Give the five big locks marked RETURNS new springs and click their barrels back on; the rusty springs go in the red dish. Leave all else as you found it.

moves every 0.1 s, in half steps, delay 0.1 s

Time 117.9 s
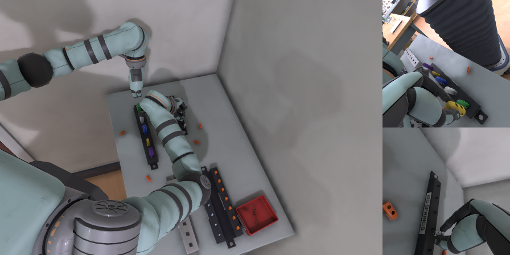C558 R508708389539591486534500594000t513531604i513550606m506537562e514669306 L467687399496597524481476595004t513473605i514450606m506463553e403644378

Rt500502500
Rt500503500i500498499m500500499
hold
hold
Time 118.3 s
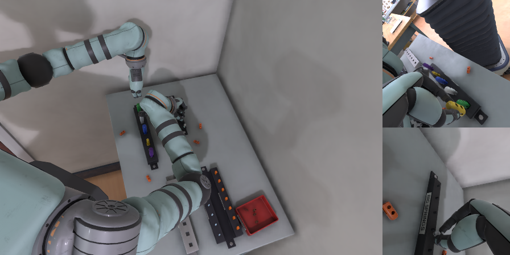C558 R508708389539591486534500594000t513531605i513549606m506537562e514669306 L467687399496597524481476595004t513473605i514450606m506463553e403644378

R497488499
R497478499
R497468499
R496462495500498500500i500499500
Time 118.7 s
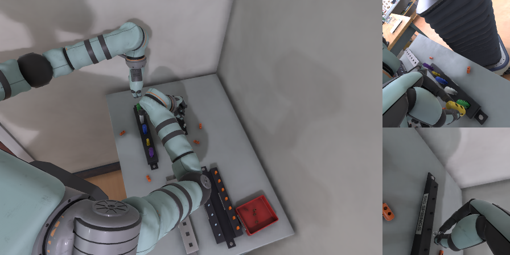C558 R508705389539591486534500594000t512532605i513549606m506537561e514669306 L467687399496597524481476595004t513473605i514450606m506463553e403644378

R483466484500490500500
R467474469500482500500e514502482
R452478454500476500500e516506473
R439482443499470498500t500501499
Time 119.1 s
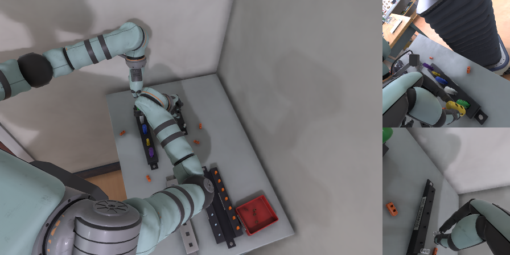C558 R503699385541591490525499597000t512532605i513549606m506537561e516669304 L467687399496597524481476595004t513473605i514450606m506463553e403644378

R435484438499466498500
R435486438498466501500
R439490443498472501500
R447494450498478501500e504508480
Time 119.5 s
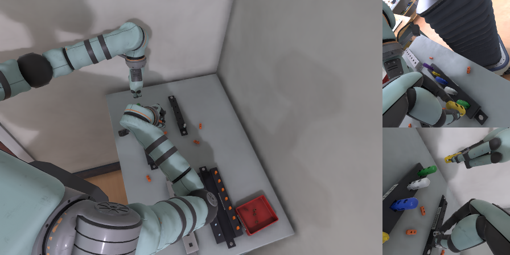C558 R488696371542591501498499600000t512532604i513549606m506537561e519673294 L467687398496597524481476595004t513473605i514450606m506463553e403644378

R453500458498486501500i500498499e498508487
R460504463500492500500
R469502473
R477502480t501502500
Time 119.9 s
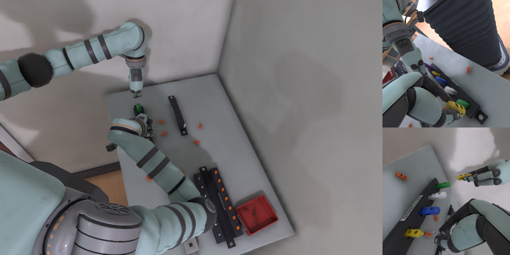C558 R481697364542591505491499600000t512531604i513549605m506537561e518675291 L467687399496597524481476595004t513473605i514450606m506463553e403644378

R489500490
hold
R497498499
hold
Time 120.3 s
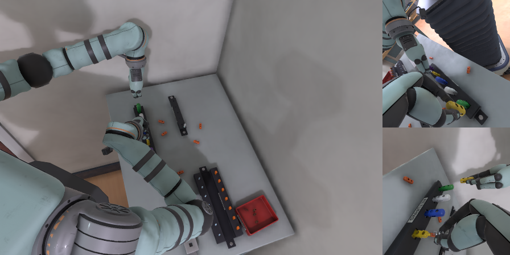C558 R479697362542591504491500600000t513532605i513549605m506537561e516677290 L467687398496597524481476595004t513473605i514450606m506463553e403644378

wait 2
R500502496499500498500
R499506494
R498508496499500498500
R499510498
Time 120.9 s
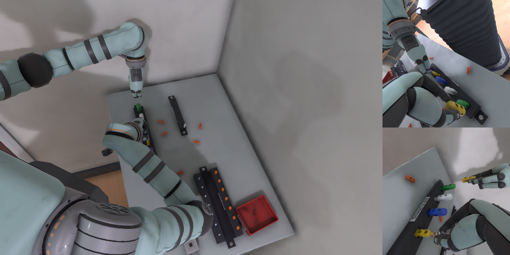C558 R479699362543590504491500600000t513532605i513549605m506537561e516677289 L467687398496597524481476595004t513473605i514450606m506463553e403644378

hold
hold
hold
Rt500501500i500499500
Rt501500500i500499500 L497498499
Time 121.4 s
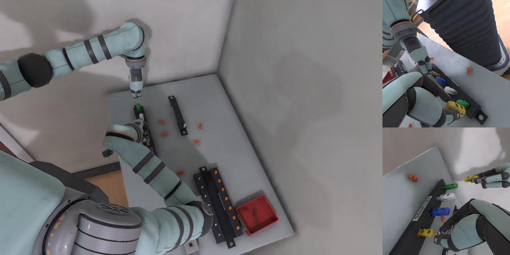C558 R479700362543590503491500600000t513532605i513549605m506537561e516677289 L467687398496597524481476595004t513473605i514450606m506463553e403644378

Rt500499500i500501500
Rt500498500i500502500 L500498496
Rt500497500i500503500 L503498483497496499500
R496496497t500497500i500504500 L507496468495494498500
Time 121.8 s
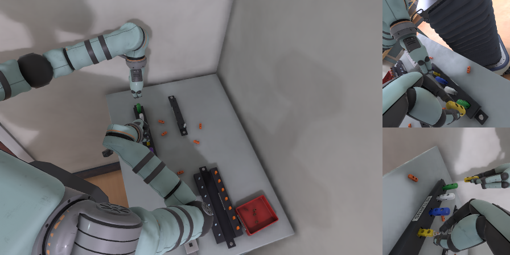C558 R479700362543590503491501600001t513530605i513551605m506537561e516677289 L468687397495597523480477595004t513473605i514450606m506463553e403644378

R485494496t500493500i500506500 L515496444489492496500
R474492492i500504500m500500501 L522498425486488493500
R469494486500500496500 L525498413483486493500
R469496482501498488500 L528496409481486493500
